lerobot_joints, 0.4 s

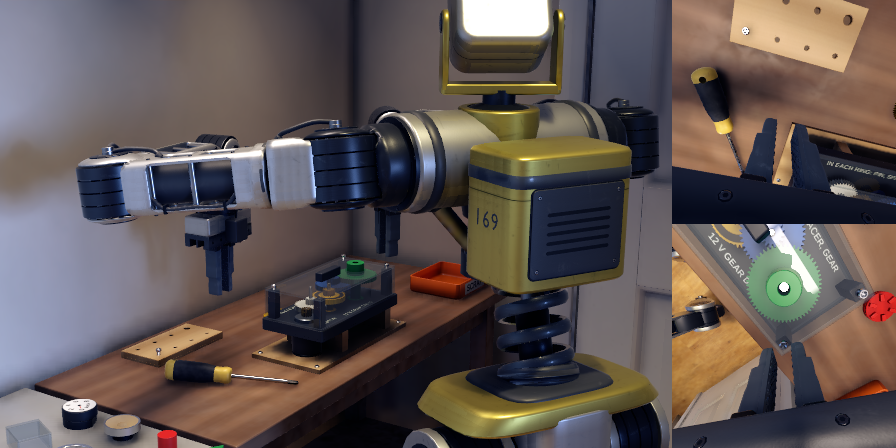R joints 83 25 -85 97 -96 93 154, 439 -66 146, 0 0 -100, 99 12 0, 16. L joints 78 53 -83 105 -97 89 -97, 438 236 122, 0 0 -100, 53 -85 0, 16. Torso joints 378. Base. Camera -1038 776 600, 87 -44 -24, -45 -89 0
{"right_j1.pos": 83.1, "right_j2.pos": 25.4, "right_j3.pos": -84.5, "right_j4.pos": 96.7, "right_j5.pos": -95.9, "right_j6.pos": 93.2, "right_j7.pos": 154.2, "right_grip.pos": 14, "left_j1.pos": 78.3, "left_j2.pos": 53.1, "left_j3.pos": -82.8, "left_j4.pos": 104.6, "left_j5.pos": -97.3, "left_j6.pos": 89.5, "left_j7.pos": -96.6, "left_grip.pos": 14, "t1.pos": 378.3, "forward.pos": 0.0, "left.pos": 0.0, "turn_left.pos": 0.0}

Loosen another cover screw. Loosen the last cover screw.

{"right_j1.pos": 83.3, "right_j2.pos": 25.4, "right_j3.pos": -84.4, "right_j4.pos": 96.7, "right_j5.pos": -95.7, "right_j6.pos": 93.3, "right_j7.pos": 154.2, "right_grip.pos": 14, "left_j1.pos": 84.2, "left_j2.pos": 46.8, "left_j3.pos": -84.2, "left_j4.pos": 108.7, "left_j5.pos": -93.4, "left_j6.pos": 92.8, "left_j7.pos": -134.8, "left_grip.pos": 14, "t1.pos": 377.1, "forward.pos": 0.0, "left.pos": 0.0, "turn_left.pos": 0.0}
